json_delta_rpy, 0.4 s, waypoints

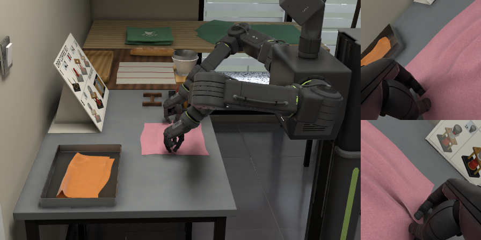R 441 -296 12, -1 0 -100, 100 -5 -1, 0, tips 13 29 104, 14 46 103, 6 38 53, -9 36 47, -18 35 43. L 451 -65 12, 0 0 -100, -100 5 0, 0, tips 14 -35 102, 13 -50 104, 5 -37 53, -8 -36 47, -18 -35 43. Base. Camera 561 1443 795, -8 -91 -41, -100 8 2

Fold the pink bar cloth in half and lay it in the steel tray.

{"right": {"position": {"x": 11.1, "y": 3.6, "z": 67.4}, "rotation": {"roll": -0.1, "pitch": -0.3, "yaw": -0.2}, "grip": 0.00, "thumb": {"thumb_x": 2.2, "thumb_y": 21.0, "thumb_z": -7.7}, "index": {"index_x": 2.9, "index_y": -15.0, "index_z": -6.2}, "middle": {"middle_x": 0.0, "middle_y": -0.4, "middle_z": 0.5}, "ring": {"ring_x": -0.4, "ring_y": -0.6, "ring_z": 0.3}, "little": {"little_x": 0.6, "little_y": -0.9, "little_z": -0.1}}, "left": {"position": {"x": 9.0, "y": 4.7, "z": 68.7}, "rotation": {"roll": 0.2, "pitch": 0.4, "yaw": -0.1}, "thumb": {"thumb_x": 1.4, "thumb_y": -13.9, "thumb_z": -5.9}, "index": {"index_x": 3.0, "index_y": 19.0, "index_z": -8.0}, "middle": {"middle_x": 0.0, "middle_y": 0.4, "middle_z": 0.3}, "ring": {"ring_x": -0.4, "ring_y": 0.6, "ring_z": 0.5}, "little": {"little_x": 0.4, "little_y": 0.4, "little_z": 0.0}}, "base": {"forward": 0.0, "left": 0.1, "turn_left": 0.0}}
